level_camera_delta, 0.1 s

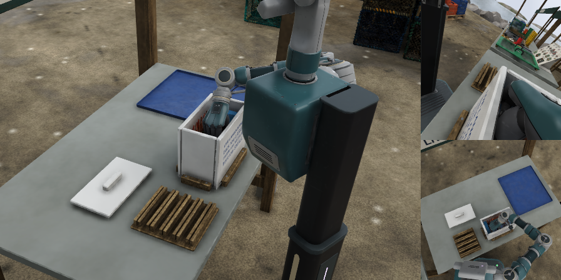R 75 916 1268, 12 98 -16, -41 -10 -91, 10, tips 15 29 124, 15 64 125, 6 44 69, -10 40 62, -21 40 56. Base. Camera 1063, 2 58 81, 100 -4 0

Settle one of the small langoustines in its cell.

R499498501498500500490t500504499i500497499m500501499r500501499l500500500 B500500500
